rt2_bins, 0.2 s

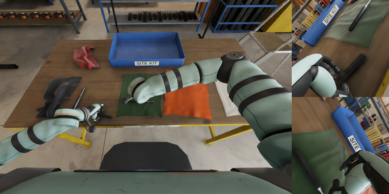R 418 18 59, 3 -15 -99, 99 14 0, 13, tips 14 22 91, 15 57 92, 6 36 62. L 324 242 0, 0 0 -100, -96 27 0, 16, tips 14 -20 91, 14 -59 91, 5 -36 63. Base. Head 0 55. Camera 98 1 557, 52 0 -86, 0 -100 0

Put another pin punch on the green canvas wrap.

0 135 118 132 134 129 150 215 128 128 128 128 128 128 128 128 128 128 128 128 128 128 128 206 128 128 128 128 128 128 128 128 128 128 128 128 128 128
